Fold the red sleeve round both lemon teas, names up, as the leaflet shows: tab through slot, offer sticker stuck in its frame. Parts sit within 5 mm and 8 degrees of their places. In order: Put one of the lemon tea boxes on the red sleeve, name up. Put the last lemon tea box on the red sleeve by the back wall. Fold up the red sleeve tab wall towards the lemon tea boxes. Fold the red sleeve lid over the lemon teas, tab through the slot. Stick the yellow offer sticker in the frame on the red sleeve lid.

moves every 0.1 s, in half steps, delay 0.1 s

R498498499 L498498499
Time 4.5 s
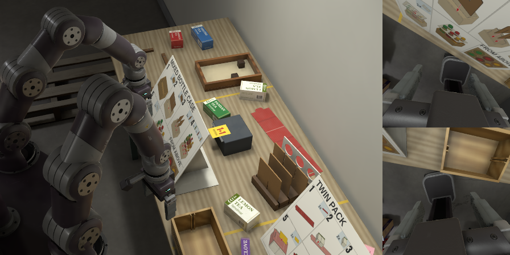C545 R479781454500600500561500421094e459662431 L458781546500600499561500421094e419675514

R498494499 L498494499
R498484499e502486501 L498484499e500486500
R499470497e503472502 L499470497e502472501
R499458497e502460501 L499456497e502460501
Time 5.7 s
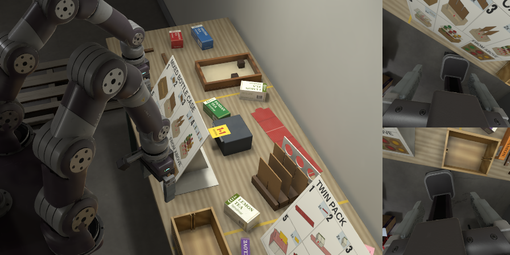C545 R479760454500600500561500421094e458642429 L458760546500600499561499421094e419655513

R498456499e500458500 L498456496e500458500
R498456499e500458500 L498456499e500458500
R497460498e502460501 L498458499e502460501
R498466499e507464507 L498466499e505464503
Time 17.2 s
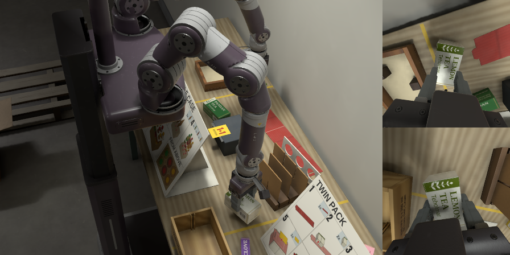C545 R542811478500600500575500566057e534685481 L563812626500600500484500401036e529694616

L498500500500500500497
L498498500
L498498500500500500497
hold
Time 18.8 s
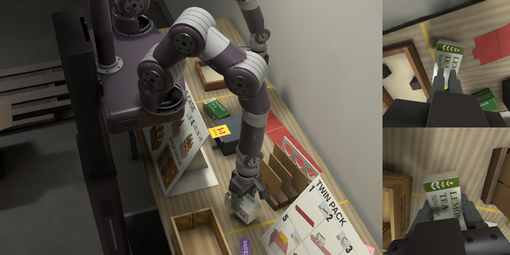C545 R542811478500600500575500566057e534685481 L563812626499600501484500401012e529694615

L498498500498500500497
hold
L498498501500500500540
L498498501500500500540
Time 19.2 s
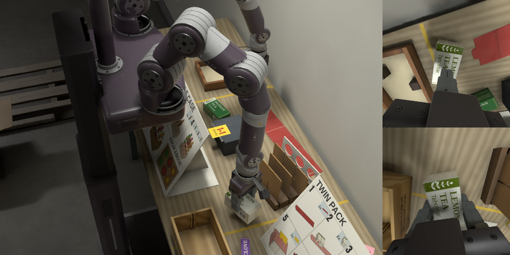C545 R542811478500600500575500566057e534685481 L563813625500600500484500401000e529694616

L498498501500500500540
L498498501500500500530
hold
hold
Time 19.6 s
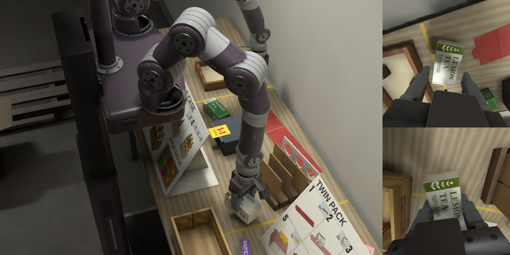C545 R542811478500600500575500566057e534685481 L563813625499600500484500401070e529694616

L498504500
L500520500500498498500
L502532500499498498500
L500536500
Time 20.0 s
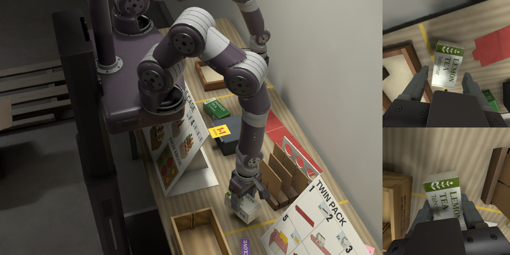C545 R542811478500600500575500566057e534685481 L563814625500600500484500401070e529696615

L500534500500500498497
L498532500
L498526500500500500497
L498514501500500500497
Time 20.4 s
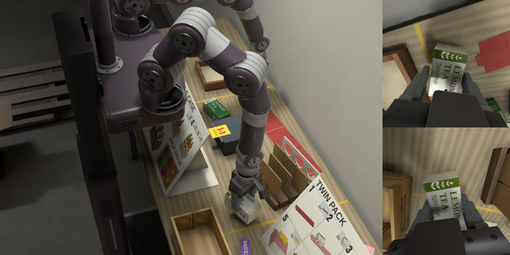C545 R542811478500600500575500566057e534685481 L563823625500600500485500401066e529704615

L498502501500500500496
hold
L498498500500500498497
hold
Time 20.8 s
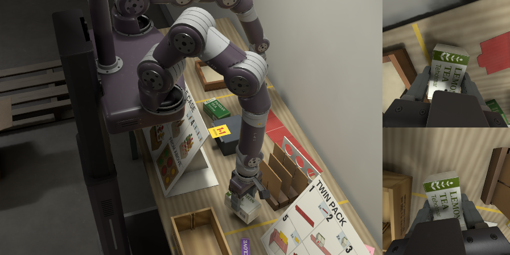C545 R542811478500600500575500566057e534685481 L563824625500600500485500401059e529706615

L498498501500500500497
hold
L498498501500500500497
hold
L498488500500500500497
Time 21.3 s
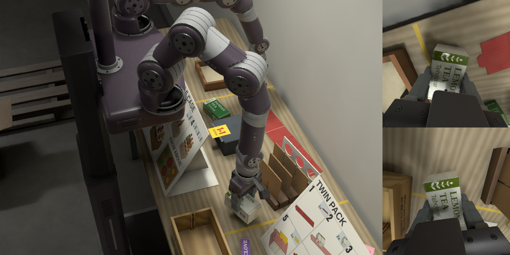C545 R542811478500600500575500566057e534685481 L563824625500600500485500401057e529706615

L498466500
L498448500
L498444501
L496456501498500500497
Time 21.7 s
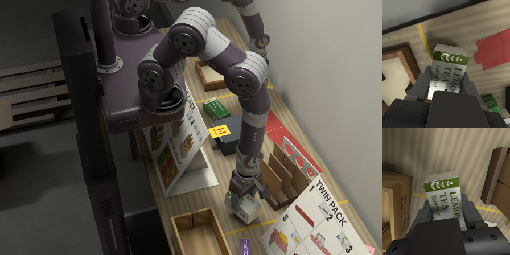C545 R542811478500600500575500566057e534685481 L563817625500600500485500401057e529700615

L496476501
hold
L498498501
hold
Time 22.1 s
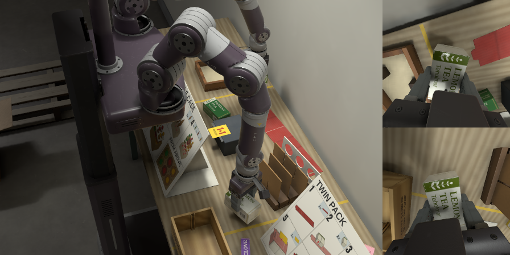C545 R542811478500600500575500566057e534685481 L563813625500600499485499401057e529694616

R498488501 L499488498500498500500
R498462500500502500500 L503464488500494500500
R498432500500508500500 L509450465500486500500
R496404499500520500500 L522462427500472500500
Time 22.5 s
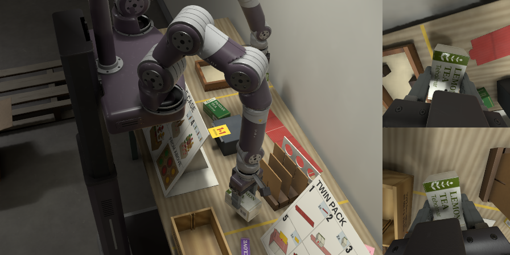C545 R542806478500600500576500565057e534682481 L564808624500600499488499401057e529691615

R500392506500534500500 L533482395500460500500
R510398519500548500500 L540492380500454500500
R525422541500558500500 L541496378500452500500
R544456571502562500500 L539498384498454500500
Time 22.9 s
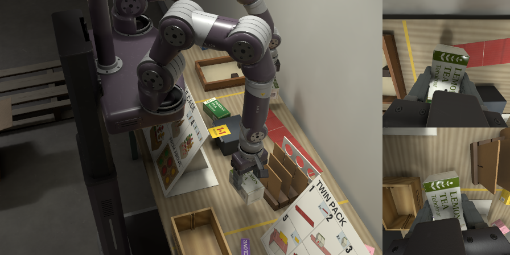C545 R544785480500600499591500542057e534661482 L571805602500600500516500401057e531688601

R554482588502556500500 L532500405498462500500
R549496583500548502500 L520508439498474500500
R540500572500540500500 L510512468498486500500
R535500567500536498500 L503510480499492498500
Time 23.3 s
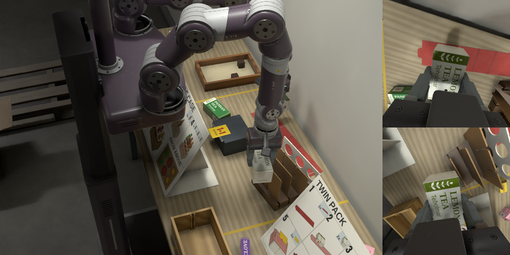C545 R555782496499600499600501506057e543655495 L577806585499600500539500408057e532693588

R539500574502542499500 L499506487
R549502584502548500500
R558500597500554500500 L500498502498500500500
R567498603500556498500
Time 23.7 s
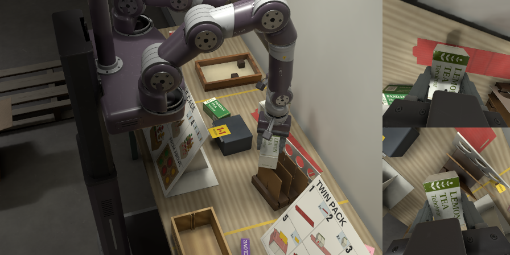C545 R563782509499600500598500479057e547657508 L578807583500600500542500409057e532696586

R568498608500560498500
R568498608502560499500 L496498501
R566498605502560499500
R568498606502560499500
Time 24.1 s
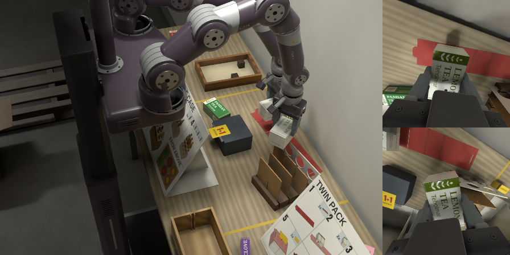C545 R579782533500600500578500437057e549662522 L578807583500600499542499409057e532696587

R561512594500556498500
R547532576500550498500
R529548550502538499500
R513550524502524499500
